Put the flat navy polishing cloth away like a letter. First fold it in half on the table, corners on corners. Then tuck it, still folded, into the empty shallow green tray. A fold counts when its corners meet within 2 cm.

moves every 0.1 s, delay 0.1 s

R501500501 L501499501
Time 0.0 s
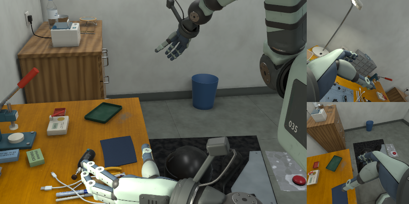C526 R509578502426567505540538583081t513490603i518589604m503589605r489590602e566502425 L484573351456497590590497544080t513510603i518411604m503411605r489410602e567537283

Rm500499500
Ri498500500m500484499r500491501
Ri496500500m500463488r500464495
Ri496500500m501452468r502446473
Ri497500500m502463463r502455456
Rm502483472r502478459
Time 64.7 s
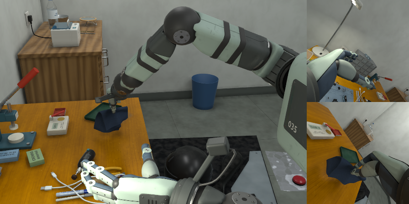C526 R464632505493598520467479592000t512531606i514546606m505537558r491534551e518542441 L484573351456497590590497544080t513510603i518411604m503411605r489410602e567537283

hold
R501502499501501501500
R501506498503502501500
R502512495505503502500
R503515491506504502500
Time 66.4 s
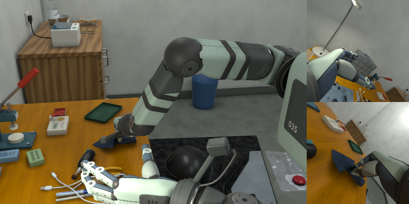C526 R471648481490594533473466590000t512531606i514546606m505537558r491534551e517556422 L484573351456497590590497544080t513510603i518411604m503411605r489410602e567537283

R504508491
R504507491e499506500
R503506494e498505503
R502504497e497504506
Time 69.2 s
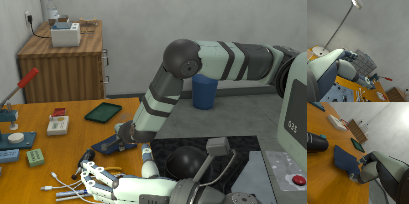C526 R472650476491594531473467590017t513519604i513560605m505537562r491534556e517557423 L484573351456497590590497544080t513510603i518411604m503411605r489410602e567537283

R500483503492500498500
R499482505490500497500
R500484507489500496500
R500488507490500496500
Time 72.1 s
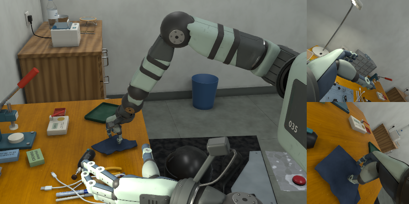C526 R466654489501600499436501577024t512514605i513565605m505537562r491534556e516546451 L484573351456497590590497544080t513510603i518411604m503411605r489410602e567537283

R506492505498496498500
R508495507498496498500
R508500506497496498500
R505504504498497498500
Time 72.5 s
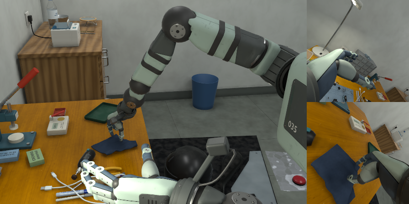C526 R468651491503600497433504574025t513513605i513565605m505537562r491534556e517543454 L484573351456497590590497544080t513510603i518411604m503411605r489410602e567537283

R502506502
R501505500
R501503500
hold
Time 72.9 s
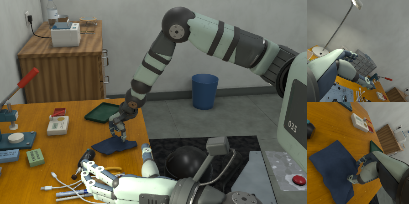C526 R469654492505600495431507572025t513513605i513565605m505537562r491534556e517544456 L484573351456497590590497544080t513510603i518411604m503411605r489410602e567537283

Rt500501499
hold
hold
R500501501498500499500t500502500i499499500
R499500502497500498500t500505500i500495500
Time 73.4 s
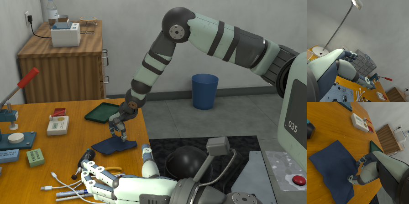C526 R469654492505600495431507572025t512513604i513565605m505537562r491534556e517545456 L484573351456497590590497544080t513510603i518411604m503411605r489410602e567537283

R499501503498500497500
R499501503498500498500t500504500i500495500
R499501502498500498500t500504500i500495500
R499501502498500498500
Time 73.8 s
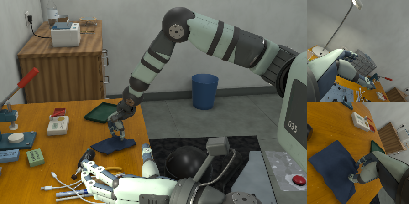C526 R468653493508599492431512572018t512517604i513560605m505537562r491534556e517545458 L484573351456497590590497544080t513510603i518411604m503411605r489410602e567537283

R499501503498500498500t500503500i500496500
R499501503497500498500t500503500i500496500
R499501502497500497500t500504500i500496500
R500501502497500497500t500504500i500496500
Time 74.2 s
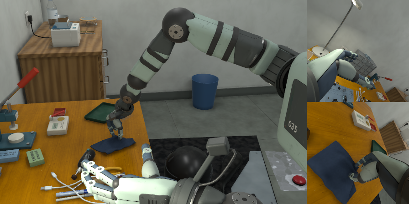C526 R467654494511599488432516571012t513521604i513554605m505537562r491534556e517546460 L484573351456497590590497544080t513510603i518411604m503411605r489410602e567537283

R499501502496500496500t500504500i500496500
R499501503496500496500t500504500i500496500
R499501503496500496500t500504500
R499501502496500496500t500504500i500497501
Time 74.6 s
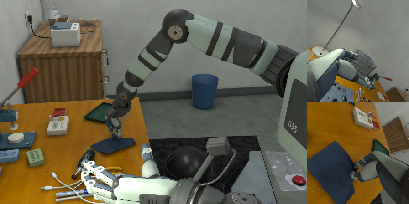C526 R466654495516597484433523570005t513525604i513549605m505537562r491534556e518547462 L484573351456497590590497544080t513510603i518411604m503411605r489410602e567537283

R499501502496500497500t500504500i500497501
R500501501497500498500t500504500i500497501
Rt500505500i501496500
Rt500505500i501495499
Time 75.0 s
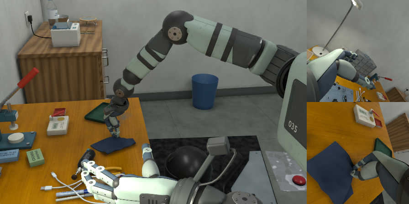C526 R466654495520596479434529569000t513528605i514545606m505537562r491534556e518548465 L485573351456497590590497544080t513510603i518411604m503411605r489410602e567537283

Rt500507499i501494498
Rt500504499i500497499
Rt500508498i501493498m500500499r500500499
Rm500500497r500500497
hold
R501498499m500500497
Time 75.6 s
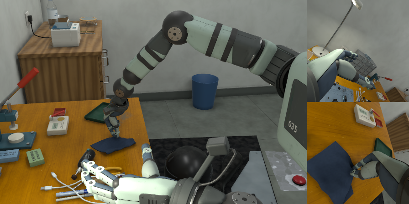C526 R466654495520596479434529569000t512528605i514544606m505537561r491534555e518548465 L484573351456497590590497544080t513510603i518411604m503411605r489410602e567537283

R502495499501501500500m500500498r500500498
R502489498502501501500m500500498
R501484497502501503500
R501480494503502503500
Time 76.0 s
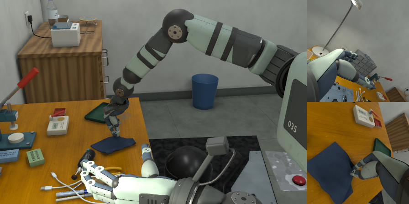C526 R466652495519596480434528570000t512528606i514543606m505537558r491534552e518546464 L484573351456497590590497544080t513510603i518411604m503411605r489410602e567537283

R501478492503504502500
R501476489503505502500
R501475487502507502500
R500474485502507502500
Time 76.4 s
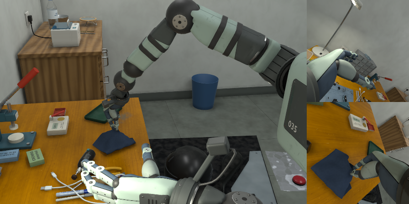C526 R466643492515597483437522574000t512528605i514544606m505537557r491534551e520539459 L484573351456497590590497544080t513510603i518411604m503411605r489410602e567537283

R500474485503507502500
R500474485503507502500
R500475485503507502500
R500475485502507502500
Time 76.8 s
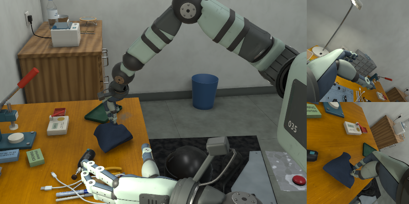C526 R465632485510598486445517581000t512528605i514544606m505537557r491534551e524531452 L484573351456497590590497544080t513510603i518411604m503411605r489410602e567537283

R501476485502507502500
R501477486502507501500
R501479486502506501500
R501479485502506501500
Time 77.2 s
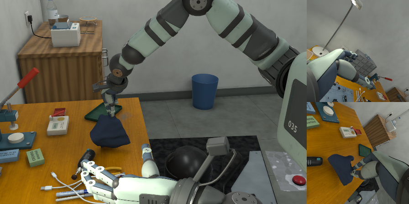C526 R465622479506599489453513587000t512528605i514544606m505537557r491534551e527525445 L484573351456497590590497544080t513510603i518411604m503411605r489410602e567537283

R501479485502506501500
R501479486501506501500
R501480487501505500500
R501486491501504500500
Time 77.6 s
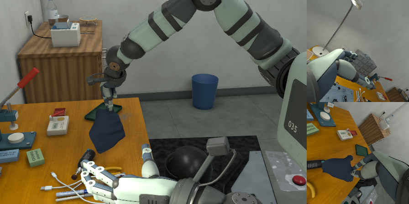C526 R465613473504600491461510592000t511529605i514544606m505537557r491534551e531521439 L484573351456497590590497544080t513510603i518411604m503411605r489410602e567537283

R501491494
R501496498500501500500
hold
hold
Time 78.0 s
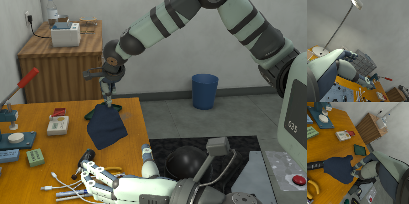C526 R465609470503600492465509593000t511529605i514544606m505537557r491534551e533520436 L484573351456497590590497544080t513510603i518411604m503411605r489410602e567537283

hold
hold
hold
hold
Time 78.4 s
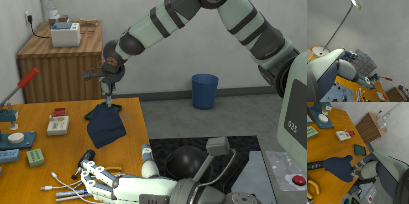C526 R465609470503600492465509593000t511529605i514544606m505537557r491534551e533520436 L484573351456497590590497544080t513510603i518411604m503411605r489410602e567537283

hold
hold
hold
hold
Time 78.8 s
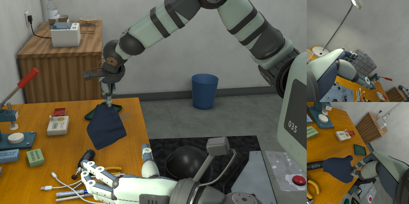C526 R465609470503600492465509593000t511529605i514544606m505537557r491534551e533520436 L484573351456497590590497544080t513510603i518411604m503411605r489410602e567537283

hold
hold
hold
hold
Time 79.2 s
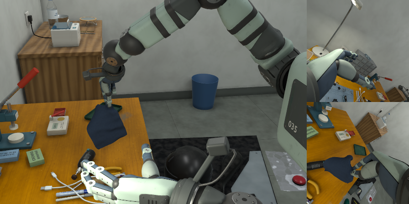C526 R465609470503600492465509593000t511529605i514544606m505537557r491534551e533520436 L484573351456497590590497544080t513510603i518411604m503411605r489410602e567537283

hold
hold
hold
hold
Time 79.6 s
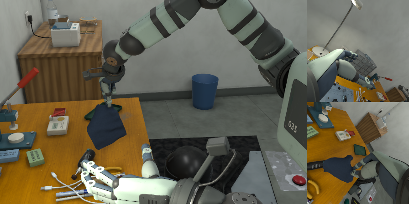C526 R465609470503600492465509593000t511529605i514544606m505537557r491534551e533520436 L484573351456497590590497544080t513510603i518411604m503411605r489410602e567537283

hold
hold
hold
hold
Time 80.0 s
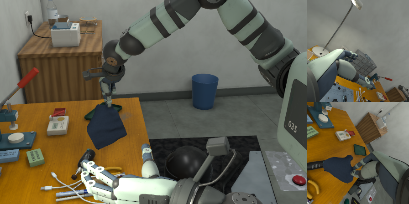C526 R465609470503600492465509593000t511529605i514544606m505537557r491534551e533520436 L484573351456497590590497544080t513510603i518411604m503411605r489410602e567537283

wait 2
R503503500500501500500
R506507500500502500500
R509514499499503500500
R511518499498505500500
R512520501498505500500
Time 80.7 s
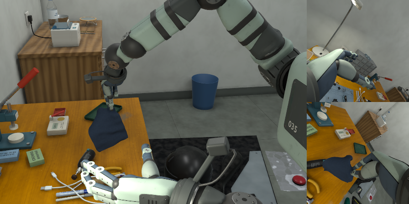C526 R467612469503600491467510594000t511529605i514544606m505537557r491534551e532520436 L484573351456497590590497544080t513510603i518411604m503411605r489410602e567537283

R511520503498504500500
R508517508499503500500
R506514514500503500500
R503511519501502500500
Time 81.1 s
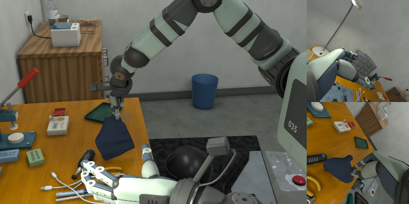C526 R471621470503599488473512596000t511529605i514544606m505537557r491534551e530523439 L484573351456497590590497544080t513510603i518411604m503411605r489410602e567537283

R502510521501501500500
R501508521502501501500
R501509521503501501500
R501510520503501501500
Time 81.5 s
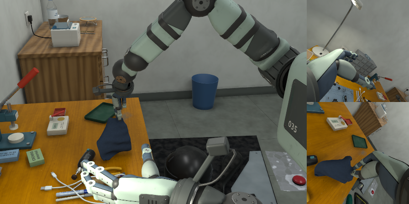C526 R472625479502599490476510596000t511529605i514544606m505537557r491534551e527526443 L484573351456497590590497544080t513510603i518411604m503411605r489410602e567537283

R501512519504501501500
R501514518505500501500
R502515517505500502500
R502515515505500502500
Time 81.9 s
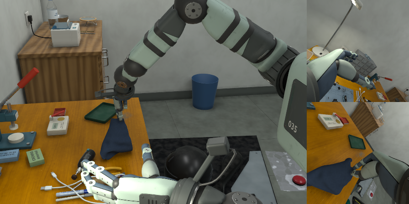C526 R472631487501600496476504597000t511529605i514544606m505537557r491534551e523530445 L484573351456497590590497544080t513510603i518411604m503411605r489410602e567537283

R502515513506500502500
R501514511506500502500
R501513509505500501500e492517493
R501510506504500501500
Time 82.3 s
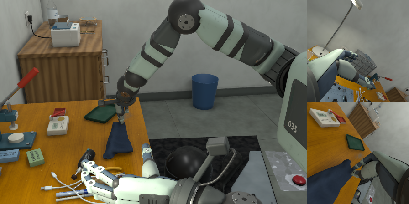C526 R472637493499600504476496597000t511529605i514544606m505537557r491534551e520537445 L484573351456497590590497544080t513510603i518411604m503411605r489410602e567537283

R501506504503500501500
hold
hold
hold
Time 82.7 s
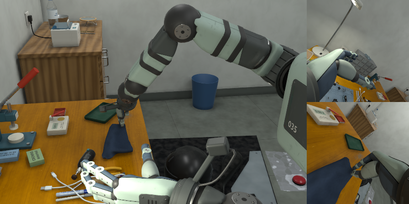C526 R472640495498600509476491597000t511529605i514544606m505537557r491534551e518541443 L484573351456497590590497544080t513510603i518411604m503411605r489410602e567537283

R498497502500499502500
R495494503499497504500
R491491505498496506500
R487489507498495507500
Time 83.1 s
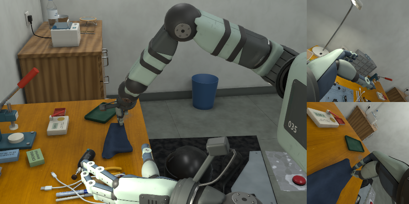C526 R471639496495600508475491596000t511529605i514544606m505537557r491534551e518540444 L484573351456497590590497544080t513510603i518411604m503411605r489410602e567537283

R483492507498494507500
R481497506498494506500
R482502504498495506500
R485505503498497505500
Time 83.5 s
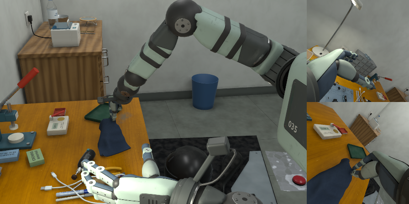C526 R463636498485599504468491594000t511529605i514544606m505537557r491534551e519539448 L485573351456497590590497544080t513510603i518411604m503411605r489410602e567537283

R492509502498499504500
R499513501499501503500
R503513501499502502500
R506511501498503502500
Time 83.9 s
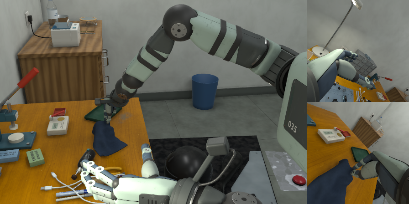C526 R459641499479598502467491594000t511529605i514544606m505537557r491534551e517543451 L484573351456497590590497544080t513510603i518411604m503411605r489410602e567537283

R511508503497503501500
R515505504497504499500
R516503505497504499500
R516503504496504499500
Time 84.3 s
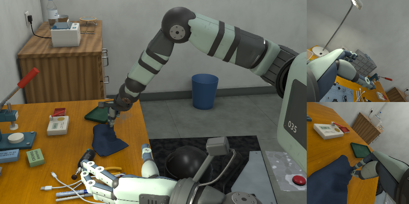C526 R463644500478598499471495596000t511529605i514544606m505537557r491534551e517544453 L484573351456497590590497544080t513510603i518411604m503411605r489410602e567537283

R515503505496503499500
R514504505497503498500
R514504505497503497500
R513504505497502497500
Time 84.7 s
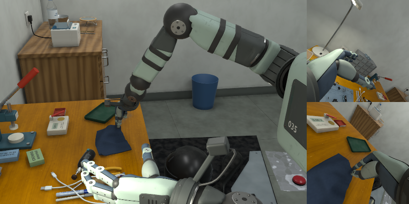C526 R469646502480598495476500597000t511529605i514543606m505537557r491534551e518542456 L484573351456497590590497544080t513510603i518411604m503411605r489410602e567537283

R513503506498502497500
R513503506498502497500
R513503506497502497500
R512504505497502497500
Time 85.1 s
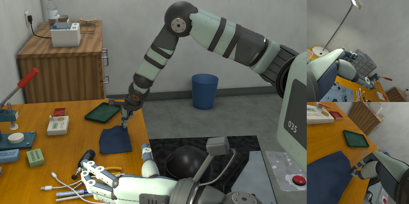C526 R474648504484598492480505598000t511529605i514543606m505537557r491534551e519541459 L484573351456497590590497544080t513510603i518411604m503411605r489410602e567537283

R509503504
R507502503499501498500
R504500502
hold
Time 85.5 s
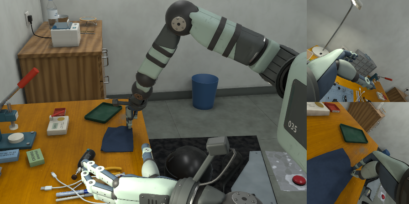C526 R478650506488599489482508598000t511529605i514543606m505537557r491534551e520541462 L484573351456497590590497544080t513510603i518411604m503411605r489410602e567537283

hold
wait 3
R501499499
hold
hold
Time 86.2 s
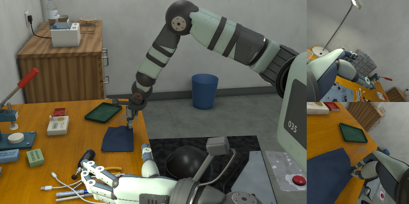C526 R478649506488599489482509598000t511529605i514543606m505537557r491534551e520541462 L484573351456497590590497544080t513510603i518411604m503411605r489410602e567537283

hold
R500500499501501499500
R500502498502501498500
R499503497502502497500
R499504497502502496500
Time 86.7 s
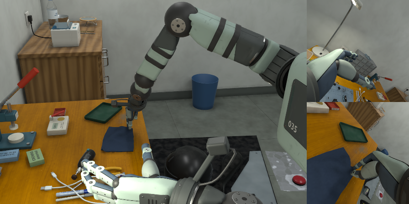C526 R478650505490599491483507598000t511529605i514543606m505537557r491534551e519542461 L484573351456497590590497544080t513510603i518411604m503411605r489410602e567537283

R499503497502502496500
R499502498502502497500
hold
R501500499
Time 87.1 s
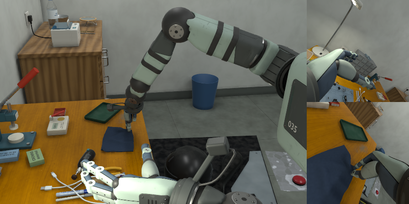C526 R477652504495600494487505599000t511529605i514543606m505537557r491534551e517545458 L484573351456497590590497544080t513510603i518411604m503411605r489410602e567537283

hold
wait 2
Rt502502499i500501500m500500501
Rt502492500i499513501m500500503r500500503
Rt502485499i499521500m500500505r500500504
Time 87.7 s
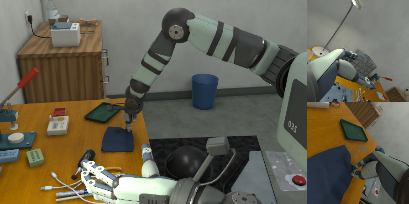C526 R478652504495600494487505599000t511529605i514544606m505537558r491534551e517545457 L484573351456497590590497544080t513510603i518411604m503411605r489410602e567537283

Rt501485499i499520499
Ri499513499m500500502
hold
Rt500498500
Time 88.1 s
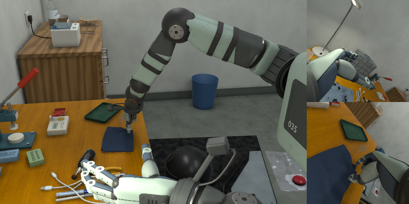C526 R478652504495600494487505599024t512514604i513565605m505537562r491534555e517545457 L484573351456497590590497544080t513510603i518411604m503411605r489410602e567537283

hold
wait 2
R501498500501500499500
R501496500502500499500
R501493500503500500500
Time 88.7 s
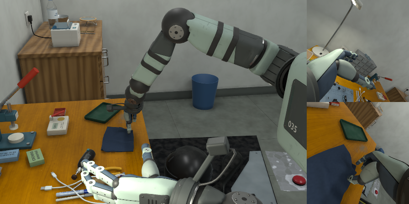C526 R478651504496600495487504599026t512513604i513565605m505537562r491534555e517545457 L484573351456497590590497544080t513510603i518411604m503411605r489410602e567537283

R501491499503500500500
R499489496504501499500
R498487492505502498500
R496487487505503498500
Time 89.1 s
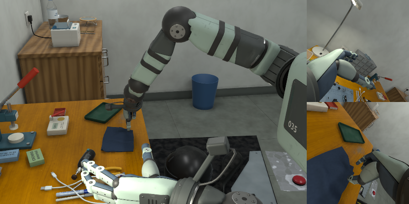C526 R477647503497600500488499599026t512513604i513565605m505537562r491534555e517544454 L484573351456497590590497544080t513510603i518411604m503411605r489410602e567537283

R495488482505503498500
R494491478504503499500
R494494476503504500500
R494496475502504500500
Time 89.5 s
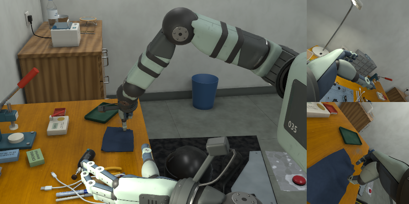C526 R475643496499600507492493599026t512513604i513565605m505537562r491534555e517543445 L484573351456497590590497544080t513510603i518411604m503411605r489410602e567537283

R494497476502503500500
R495497481502502500500
R497497487501502500500
R499499494
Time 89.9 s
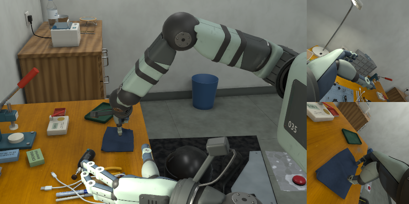C526 R472642486500599510496490599026t512513604i513565605m505537562r491534555e517544438 L484573351456497590590497544080t513510603i518411604m503411605r489410602e567537283

R501500499
hold
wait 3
R501499501
R501499502
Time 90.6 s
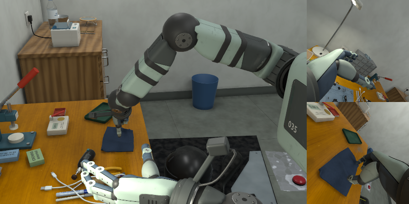C526 R472642485500599510497490599026t512513604i513565605m505537562r491534555e517545437 L484573351456497590590497544080t513510603i518411604m503411605r489410602e567537283

hold
hold
hold
R502500504500503500500
R504500509500506501500
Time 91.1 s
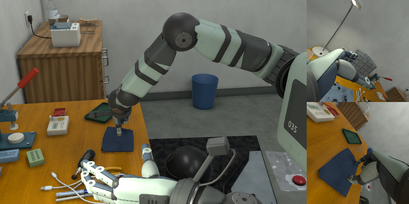C526 R472642486500599510497490599026t512513604i513565605m505537562r491534555e517545437 L484573351456497590590497544080t513510603i518411604m503411605r489410602e567537283

R508500515499511501500
R510500520498515501500
R511500523497518501500
R511500524497518501500
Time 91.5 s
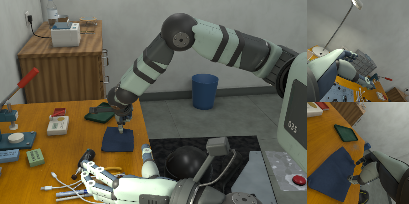C526 R474642491500600509513491599026t512513604i513565605m505537562r491534555e516546442 L484573351456497590590497544080t513510603i518411604m503411605r489410602e567537283

R511500523497518501500
R511500523498517501500
R511500523498517501500
R512500523498518501500
